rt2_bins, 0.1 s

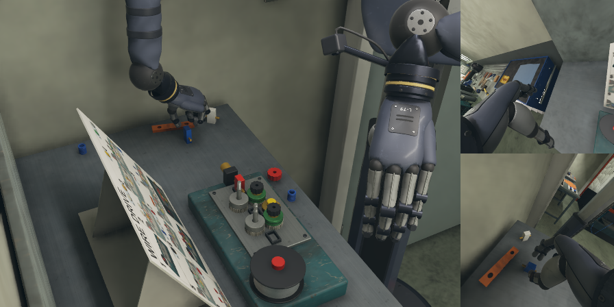R 6 -521 945, -16 -13 -98, -64 77 0, 28, tips 15 25 124, 24 69 125, 6 69 125, -10 40 66, -21 39 59. L 503 -78 1239, 0 0 -100, -100 0 0, 96, tips 15 12 123, 21 -106 124, 4 -106 125, -13 -107 122, -28 -104 102. Camera 1074 -126 1739, -76 -20 -62, -26 97 0

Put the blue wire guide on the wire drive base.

0 127 128 123 128 128 128 180 128 128 128 128 129 128 128 128 128 128 128 128 128 128 128 128 128 128 128 128 128 0 128 128 128 128 128 128 128 128 128 128 128 128 128 128 128
